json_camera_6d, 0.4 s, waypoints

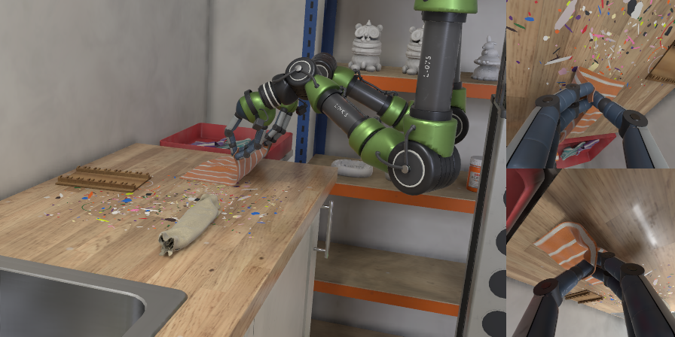R 30 -83 1573, -46 89 6, 61 36 -70, 0, tips 0 -6 146, 12 5 148, -12 6 147. L -36 -43 1379, -38 80 46, -92 -34 -17, 0, tips 0 5 146, 12 -5 147, -12 -4 147. Base. Camera 1330, 5 -96 -27
{"right": {"position": [0.030, -0.083, 1.573], "rotation": [0.644, 0.290, 0.709, 0.612, 0.362, -0.703], "gripper": 0.000, "thumb": [0.000, -0.006, 0.146], "index": [0.012, 0.005, 0.148], "middle": [-0.012, 0.006, 0.147]}, "left": {"position": [-0.036, -0.043, 1.379], "rotation": [-0.025, 0.493, -0.869, -0.923, -0.345, -0.169], "gripper": 0.000, "thumb": [0.000, 0.005, 0.146], "index": [0.012, -0.005, 0.147], "middle": [-0.012, -0.004, 0.147]}, "base": [0.000, 0.000, 0.000]}

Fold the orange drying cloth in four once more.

{"right": {"position": [0.010, -0.090, 1.585], "rotation": [0.744, 0.255, 0.617, 0.568, 0.243, -0.786], "gripper": 0.000, "thumb": [0.000, 0.005, 0.142], "index": [0.012, -0.005, 0.144], "middle": [-0.012, -0.001, 0.144]}, "left": {"position": [-0.070, -0.052, 1.395], "rotation": [0.051, 0.459, -0.887, -0.968, -0.196, -0.157], "gripper": 0.000, "thumb": [0.000, -0.004, 0.142], "index": [0.012, 0.002, 0.144], "middle": [-0.012, 0.002, 0.144]}, "base": [0.000, 0.000, 0.000]}
